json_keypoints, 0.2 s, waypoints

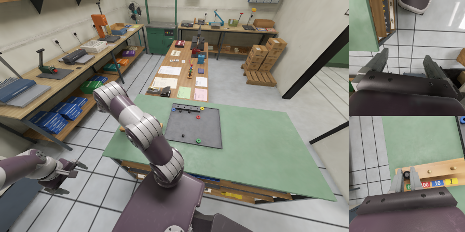R 532 -435 177, 14 -56 -82, -97 -24 -1, 20. L 435 13 212, 0 0 -100, -11 99 0, 94. Base. Head -65 50. Camera -24 -71 802, 27 -58 -77, -90 -43 0
{"right": {"points": [514.3, -368.0, 275.1, 551.0, -429.7, 176.9, 512.3, -439.5, 176.7]}, "left": {"points": [434.9, 13.1, 332.3, 428.2, 69.4, 212.2, 441.2, -43.9, 212.5]}, "base": [0.0, 0.0, 0.000], "head": [-1.131, 0.873]}

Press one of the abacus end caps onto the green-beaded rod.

{"right": {"points": [514.3, -368.3, 269.0, 541.4, -432.5, 170.7, 522.0, -437.4, 170.6]}, "left": {"points": [434.7, 13.1, 332.4, 428.1, 69.3, 212.2, 441.0, -43.9, 212.5]}}
